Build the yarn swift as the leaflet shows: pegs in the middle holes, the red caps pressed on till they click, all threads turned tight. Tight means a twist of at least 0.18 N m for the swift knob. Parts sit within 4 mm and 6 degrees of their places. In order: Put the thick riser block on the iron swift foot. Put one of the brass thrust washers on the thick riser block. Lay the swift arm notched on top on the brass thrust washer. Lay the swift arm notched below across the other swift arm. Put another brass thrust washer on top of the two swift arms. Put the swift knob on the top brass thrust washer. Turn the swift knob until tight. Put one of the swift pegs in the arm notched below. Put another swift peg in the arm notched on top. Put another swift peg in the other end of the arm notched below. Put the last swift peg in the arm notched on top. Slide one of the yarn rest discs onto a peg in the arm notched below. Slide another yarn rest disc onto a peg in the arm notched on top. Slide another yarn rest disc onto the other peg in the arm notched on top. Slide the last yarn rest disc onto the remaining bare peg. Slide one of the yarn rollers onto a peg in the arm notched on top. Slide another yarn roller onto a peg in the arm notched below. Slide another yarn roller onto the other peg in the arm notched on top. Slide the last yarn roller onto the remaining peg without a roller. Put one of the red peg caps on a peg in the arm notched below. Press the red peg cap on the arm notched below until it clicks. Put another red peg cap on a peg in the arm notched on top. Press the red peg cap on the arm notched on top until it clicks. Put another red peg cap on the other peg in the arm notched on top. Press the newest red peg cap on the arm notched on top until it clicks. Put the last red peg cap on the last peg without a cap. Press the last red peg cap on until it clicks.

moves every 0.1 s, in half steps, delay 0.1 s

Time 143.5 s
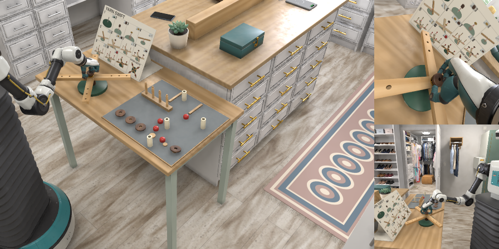C543 R380802662499600500559500580019t517523606i517570608m506544564r490541558l479540552e338774570

R496496498498604498500
R496496498500604498500
R496494498500580498500t500506498i502491497r499501499
R496494498500540498500t500507498i502490496
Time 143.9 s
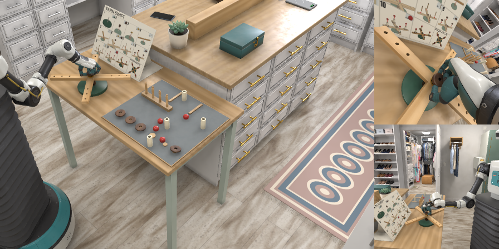C543 R380802662500600500598500520019t517523606i517570608m506545562r490542557l478541551e327771583

hold
Ri501489496r500501499
Ri501490496
R498494498500504500500t502510497i502487495m500500501
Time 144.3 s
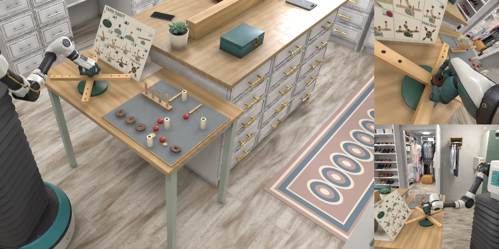C543 R380802662500600500600500502019t516523606i518570608m506545562r490543556l478541551e326769587

R496494498500518500500t502517494i503481491r500500501
R496496498500540500500t503519493i504479490
R496496500500570502500t503520492i504478489r499500500
R496494498500588500500r500500499
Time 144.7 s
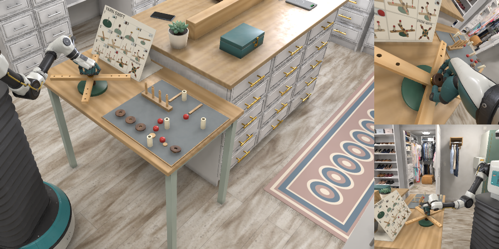C543 R380802662500600500599500489018t516524606i518569608m506545563r490543557l478541551e326767590

R496494502500562500500
R498494504500524500500t507520493i490483490
hold
Rt510519493i493481489m500500499
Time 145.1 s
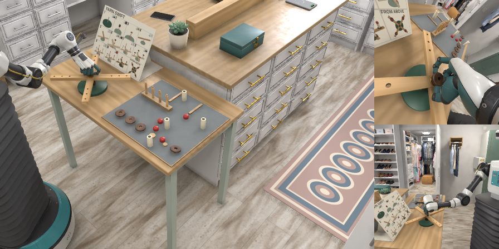C543 R380802662500600500586500450015t511525606i528567607m506545563r490543556l478541551e328760600

Rt507519493i502479490
Rt501509496i502489496
R496496496500498500500t496500500i501500500m500500501
R496496496500492500500t496498500i501502500m500500501
